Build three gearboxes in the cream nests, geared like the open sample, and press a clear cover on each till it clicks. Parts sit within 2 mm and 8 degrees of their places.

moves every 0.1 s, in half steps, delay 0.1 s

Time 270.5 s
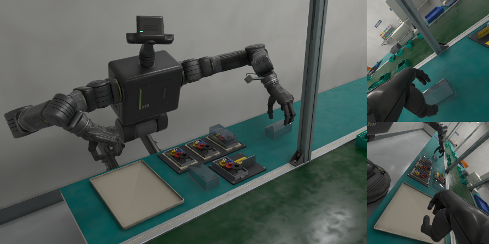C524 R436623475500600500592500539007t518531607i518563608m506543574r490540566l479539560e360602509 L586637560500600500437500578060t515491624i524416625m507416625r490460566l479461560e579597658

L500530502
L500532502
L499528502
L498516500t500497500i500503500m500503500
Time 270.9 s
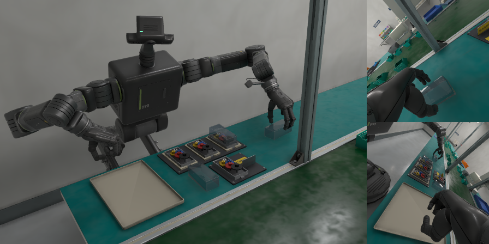C524 R436623475500600500592500539007t518531607i518563608m506543574r490540566l479539560e360602509 L586643560500600500438500578060t515491624i524416625m507416625r490460566l479461560e579599658

Lt500495500i500505500m500505500
hold
Lt500496500i500505500m500505500
Lt500496500i500505500m500505500
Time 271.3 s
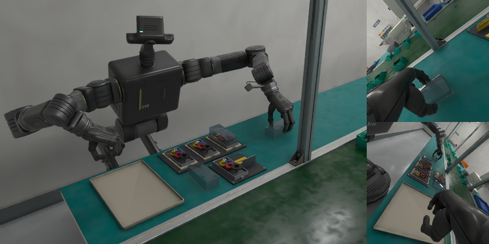C524 R436623475500600500592500539007t518531607i518563608m506543574r490540566l479539560e360602509 L586646559500600500438500578053t515487624i524420625m507420625r490460566l479461560e579599658

Lt500496500i500505500m500505500
Lt500494500i499503500m500502500
L499498502t501480497i499508499m499508498r500500498l500500498
Lt502467492i498514497m499514496r500500497l500500497
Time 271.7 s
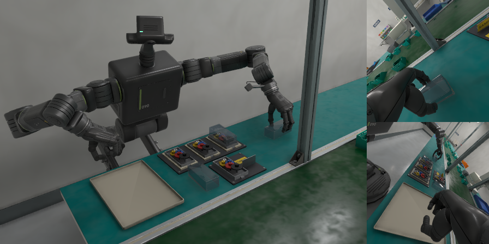C524 R436623475500600500592500539007t518531607i518563608m506543574r490540566l479539560e360602509 L586645559500600500438500578049t515487625i524423626m507423626r490460566l479461560e579599658

Lt503464490i499517496m499516495
Lt503463489i498520495m499519494r500500497l501500497
L500486500r500500497
L498470500l501499498
